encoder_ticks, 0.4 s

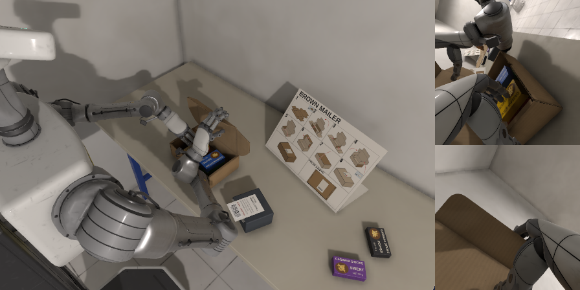R joints 34 11 -70 66 -94 -82 121, 637 44 1092, 100 -4 -3, 3 0 100, 82, tips 11 3 134, 25 104 135, 7 98 135, -11 99 132. L joints 18 44 -35 108 64 -53 -62, 582 202 922, 42 -3 -90, 4 100 -2, 85, tips 10 -1 134, 25 -102 135, 6 -101 135, -11 -102 131. Torso joints 901. Base. Camera 27 -559 1890, 47 49 -73, 70 -71 -1
2436,2171,1254,2802,977,1112,3422,82,11,3,134,25,104,135,7,98,135,-11,99,132,2258,2544,1648,3281,2771,1444,1340,85,10,-1,134,25,-102,135,6,-101,135,-11,-102,131,901,0,0,2048

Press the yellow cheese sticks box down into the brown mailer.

2428,2157,1248,2756,965,1097,3453,93,10,-2,134,24,107,136,6,104,135,-11,105,132,2260,2541,1641,3278,2757,1438,1345,84,11,0,134,28,-99,136,7,-101,135,-11,-102,131,901,0,0,2048
